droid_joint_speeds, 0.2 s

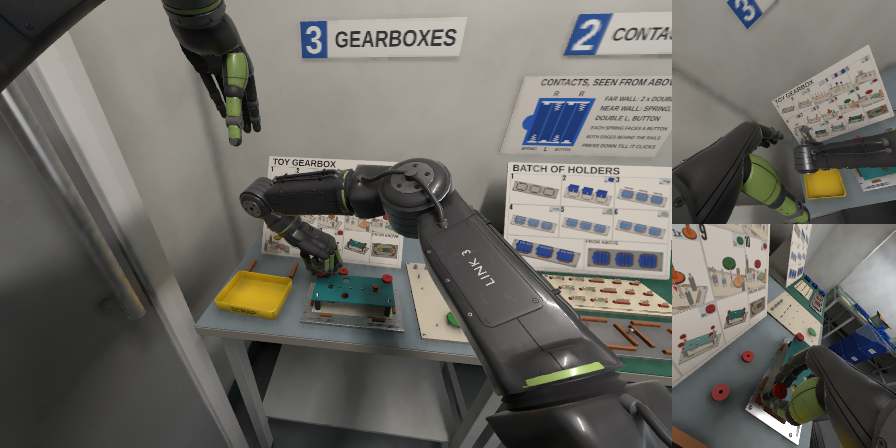R joints 111 13 -121 63 107 -114 159, 525 -197 62, -2 -2 -100, -48 -88 3, 21, tips 15 29 125, 24 64 125, 6 64 125, -10 41 66, -22 39 60. L joints 128 -8 -71 38 86 -95 30, 516 -80 388, -1 0 -100, -94 33 1, 96, tips 15 12 123, 21 -106 124, 4 -106 125, -13 -107 122, -28 -104 102. Torso joints 259. Base. Camera 105 -39 446, 79 -37 -50, -42 -91 0

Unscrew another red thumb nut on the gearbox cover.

[0.17, 0.06, -0.12, 0.39, -0.16, 0.25, -0.40, 0.95, 0.001, 0.017, -0.009, -0.005, 0.000, -0.002, 0.000, 0.000, 0.000, 0.000, 0.000, 0.000, 0.000, 0.000, 0.000, 0.01, -0.02, 0.00, -0.04, 0.00, 0.00, -0.02, 0.00, 0.000, 0.000, 0.000, 0.000, 0.000, 0.000, 0.000, 0.000, 0.000, 0.000, 0.000, 0.000, 0.000, 0.000, 0.000, -0.005, 0.000, 0.000, 0.00]
